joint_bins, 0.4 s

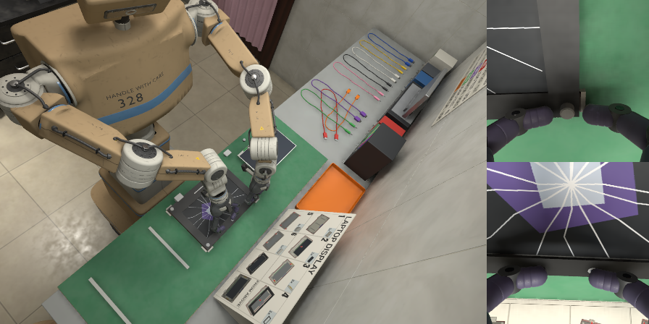R joints 86 -14 -119 57 -56 -16 73, 522 -22 22, 48 0 -88, -1 100 0, 35, tips 0 -26 130, 0 26 130. L joints 89 -5 -123 44 -60 15 56, 522 129 22, 14 0 -99, -1 100 0, 25, tips 0 21 130, 0 -20 130. Torso joints 551. Base. Camera 608 -354 1012, -19 48 -85, 73 65 21

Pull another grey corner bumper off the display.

128 128 128 128 128 128 128 73 128 128 127 128 128 129 127 125 126 124 127 129 128 49 128 128 128 128 128 128 128 128 128 128
